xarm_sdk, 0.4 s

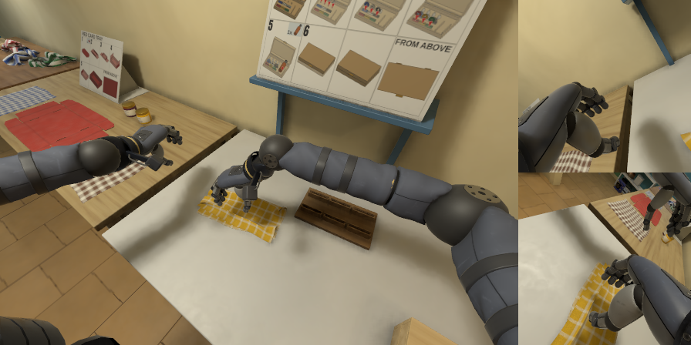R 472 184 86, -2 1 -100, 10 100 1, 58, tips 15 10 124, 21 83 125, 4 83 125, -12 84 122, -28 86 109. L 555 389 161, 47 -1 -88, -88 1 -47, 50, tips 15 -14 124, 21 -80 125, 4 -80 125, -13 -80 122, -27 -82 109. Base. Head 15 44. Camera 134 21 564, 69 18 -70, 26 -97 0
right.set_servo_cartesian([471.6, 184.4, 86.1, 179.4, -1.5, 174.5])
right.set_gripper_position(512)
right.move_thumb(14.8, 10.4, 124.2)
right.move_index(20.7, 83.3, 125.4)
right.move_middle(3.8, 83.0, 124.9)
right.move_ring(-12.2, 84.0, 122.0)
right.move_little(-27.8, 86.2, 109.4)
left.set_servo_cartesian([555.3, 389.0, 160.9, -152.1, -0.2, -90.6])
left.set_gripper_position(445)
left.move_thumb(15.1, -14.2, 124.4)
left.move_index(20.8, -79.5, 125.1)
left.move_middle(3.8, -79.5, 125.2)
left.move_ring(-12.6, -79.8, 122.1)
left.move_little(-27.4, -81.7, 109.2)
base.move(0.0, 0.0, 0.0)
head.move(14.9, 44.0)

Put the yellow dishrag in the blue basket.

right.set_servo_cartesian([468.2, 184.5, 87.7, 179.2, -1.1, 174.5])
right.set_gripper_position(513)
right.move_thumb(15.0, 10.6, 124.2)
right.move_index(20.9, 83.4, 124.7)
right.move_middle(3.8, 83.1, 124.9)
right.move_ring(-12.1, 84.0, 121.9)
right.move_little(-27.8, 86.0, 109.1)
left.set_servo_cartesian([552.6, 389.3, 162.7, -152.1, -0.2, -90.6])
left.set_gripper_position(447)
left.move_thumb(15.2, -14.1, 124.2)
left.move_index(20.8, -79.6, 125.1)
left.move_middle(3.7, -79.6, 125.3)
left.move_ring(-12.6, -79.9, 122.1)
left.move_little(-27.1, -81.2, 109.2)
base.move(35.2, -0.4, -1.4)
head.move(14.7, 44.0)
